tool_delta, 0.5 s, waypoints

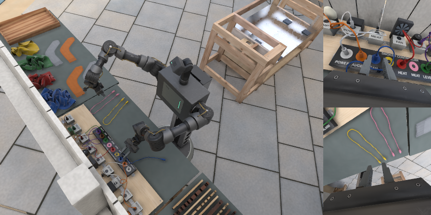R -324 1502 1117, 29 94 16, -49 0 87, 27. L -128 1654 674, -61 59 -52, -65 0 76, 30. Base. Camera 1745, 8 83 56, 100 -9 0

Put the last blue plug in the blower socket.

R500501500 L534463405495454531500
